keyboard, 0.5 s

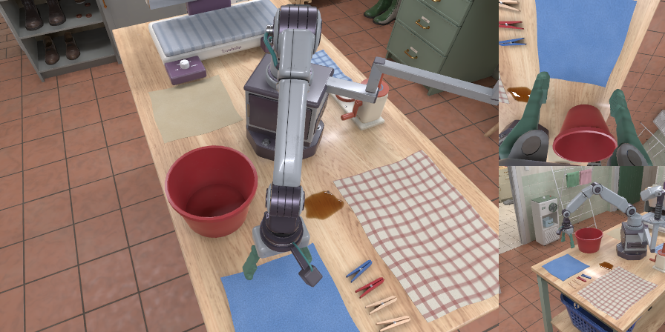R 43 639 282, 0 100 1, -96 0 -27, 100. Camera 804, -1 78 63, 100 2 0

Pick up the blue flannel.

> d35 f88 s42 q3
